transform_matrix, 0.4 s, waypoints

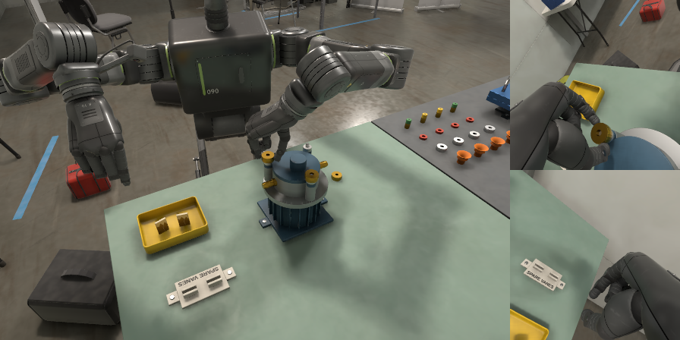R 565 -221 1049, 0 1 -100, 97 26 0, 7, tips 15 31 124, 15 63 125, 6 44 74, -10 40 66, -22 39 60. L 481 52 978, 1 0 -100, 39 92 1, 15, tips 15 -26 124, 16 -68 125, 7 -45 63, -11 -43 56, -22 -42 51. Base. Camera 1037 -51 1417, -76 10 -65, 17 98 -5
right matrix: -0.260 0.966 -0.002 0.565 0.966 0.260 0.007 -0.221 0.008 0.000 -1.000 1.049; gripper: 0.007; thumb: 0.015 0.031 0.124; index: 0.015 0.063 0.125; middle: 0.006 0.044 0.074; ring: -0.010 0.040 0.066; little: -0.022 0.039 0.060
left matrix: -0.919 0.394 0.009 0.481 0.394 0.919 0.005 0.052 -0.007 0.008 -1.000 0.978; gripper: 0.015; thumb: 0.015 -0.026 0.124; index: 0.016 -0.068 0.125; middle: 0.007 -0.045 0.063; ring: -0.011 -0.043 0.056; little: -0.022 -0.042 0.051
base: 0.000 0.000 0.000

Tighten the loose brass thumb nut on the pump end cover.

right matrix: -0.260 0.966 -0.001 0.564 0.966 0.260 0.005 -0.220 0.005 0.000 -1.000 1.050; thumb: 0.014 0.031 0.125; middle: 0.006 0.043 0.073; little: -0.021 0.039 0.060
left matrix: -0.895 -0.446 0.000 0.480 -0.446 0.895 0.002 0.053 -0.001 0.001 -1.000 0.979; gripper: 0.018; thumb: 0.015 -0.024 0.124; index: 0.016 -0.069 0.125; middle: 0.007 -0.044 0.065; ring: -0.011 -0.043 0.057; little: -0.021 -0.041 0.052
